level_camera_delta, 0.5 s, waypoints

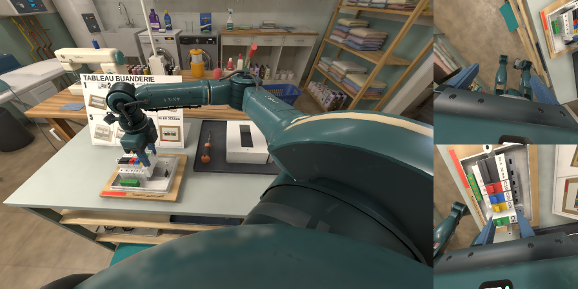R -223 383 335, -1 100 -1, 6 1 100, 44. L -335 168 24, 0 100 0, 71 0 71, 110. Base. Head -45 44. Camera 494, 0 70 72, 100 0 0

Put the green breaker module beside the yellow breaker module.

R500532500500500500490 L500500500
